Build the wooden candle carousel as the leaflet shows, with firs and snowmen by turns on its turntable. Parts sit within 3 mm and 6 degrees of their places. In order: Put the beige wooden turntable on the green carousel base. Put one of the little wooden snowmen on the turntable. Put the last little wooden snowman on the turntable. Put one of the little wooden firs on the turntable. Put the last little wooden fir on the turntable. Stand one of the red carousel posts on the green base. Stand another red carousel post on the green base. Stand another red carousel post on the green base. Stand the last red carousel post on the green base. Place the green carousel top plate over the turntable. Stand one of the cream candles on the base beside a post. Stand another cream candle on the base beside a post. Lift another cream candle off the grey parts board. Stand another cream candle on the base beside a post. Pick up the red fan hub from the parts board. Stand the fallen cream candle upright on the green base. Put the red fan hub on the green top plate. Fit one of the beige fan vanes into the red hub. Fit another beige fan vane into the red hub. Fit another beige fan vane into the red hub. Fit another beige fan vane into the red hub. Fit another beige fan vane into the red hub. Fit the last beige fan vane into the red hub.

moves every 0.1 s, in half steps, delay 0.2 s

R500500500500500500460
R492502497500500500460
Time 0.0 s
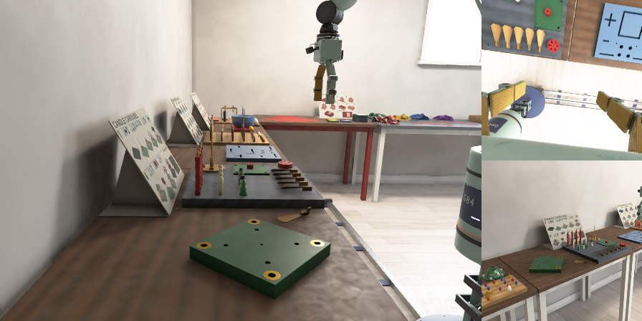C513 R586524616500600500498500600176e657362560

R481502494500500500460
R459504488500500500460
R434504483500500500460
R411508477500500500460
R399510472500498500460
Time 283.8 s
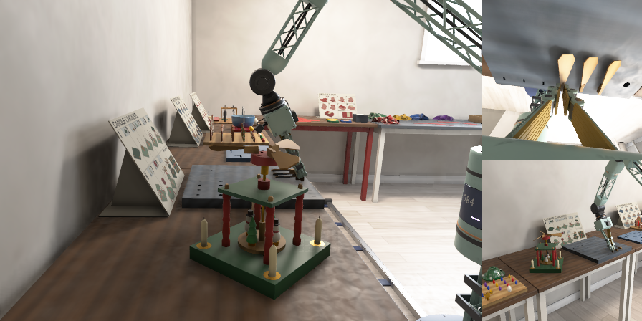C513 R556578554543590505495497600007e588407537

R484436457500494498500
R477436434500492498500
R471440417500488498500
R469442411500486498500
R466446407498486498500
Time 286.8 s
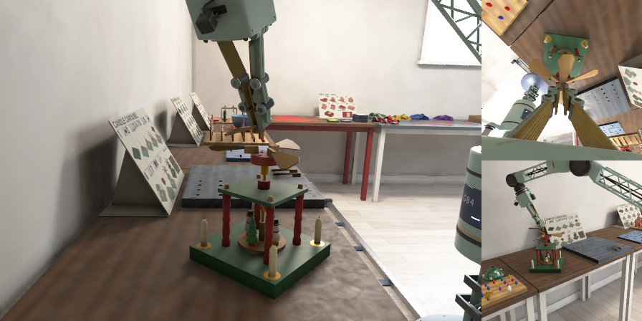C513 R509522423528590534424499565007e588428449

hold
hold
R500500500
hold
hold
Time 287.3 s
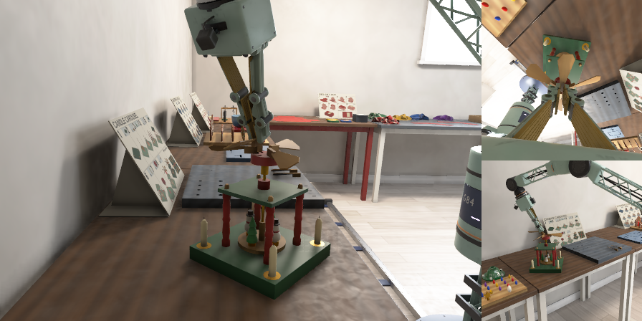C513 R509526422527590534423499564007e588428448

hold
R500502502
R501506506498502500500
R501508506498504500500
R500508504
R500510500
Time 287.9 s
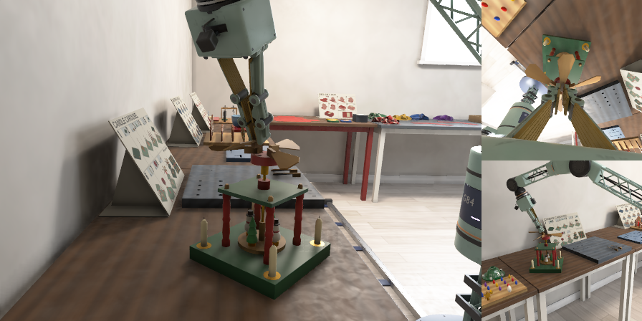C513 R509527423527590533424499565007e588428449

R500512500
R500512500
R500512500
R500512500
R500512500
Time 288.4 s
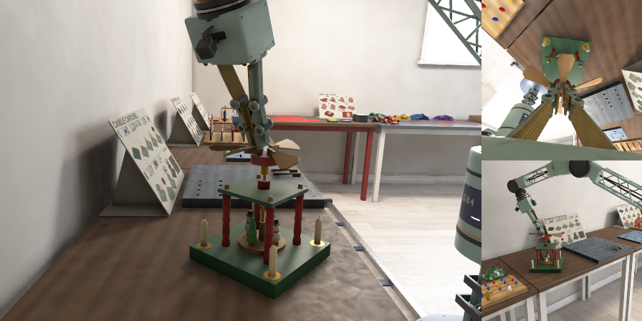C513 R509530423528590532424500565007e588428449

R500508500
R500504500
hold
hold
R500500500
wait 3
R500500500500500500510
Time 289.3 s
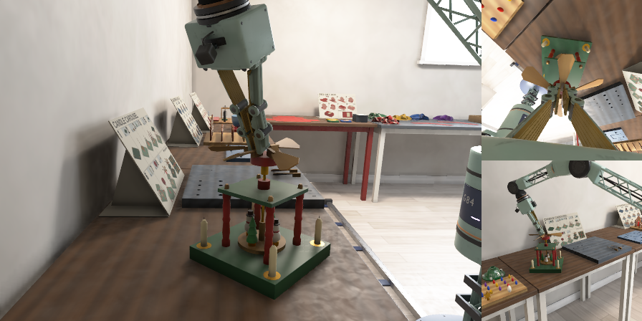C513 R509531423528591532424500565007e588429449

R500500500500500500507
hold
hold
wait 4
R500498500
R498488498
